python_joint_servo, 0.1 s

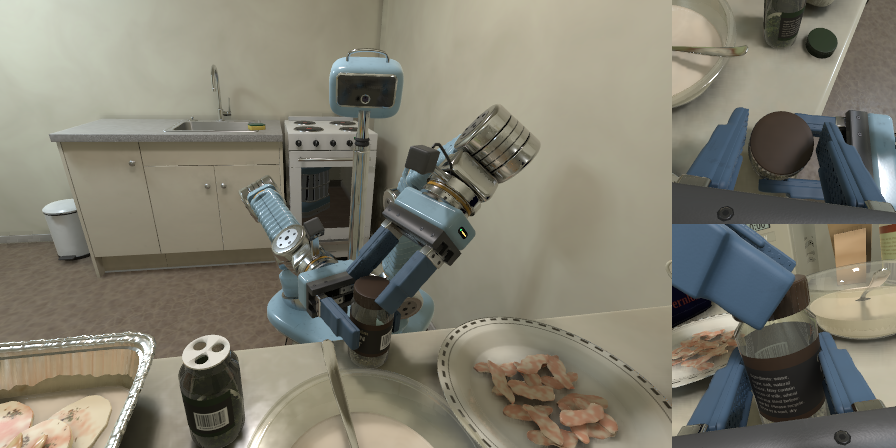R joints -38 44 19 69 100 6 55, 526 356 960, 42 91 0, 91 -42 0, 52. L joints -40 24 -94 46 55 97 123, 526 353 1021, 63 -34 -70, -47 -88 0, 57. Torso joints 239. Camera 834 505 1251, -75 -51 -41, -57 82 3
right.servo_j([-0.671, 0.770, 0.340, 1.203, 1.749, 0.112, 0.956])
right.gripper.move(0.052)
left.servo_j([-0.707, 0.410, -1.639, 0.805, 0.968, 1.700, 2.146])
left.gripper.move(0.057)
torso.move(0.239)

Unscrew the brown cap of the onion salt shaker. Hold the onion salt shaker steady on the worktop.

right.servo_j([-0.670, 0.770, 0.341, 1.204, 1.748, 0.112, 0.957])
right.gripper.move(0.043)
left.servo_j([-0.468, 0.421, -1.466, 0.659, 1.064, 1.827, 2.096])
left.gripper.move(0.017)
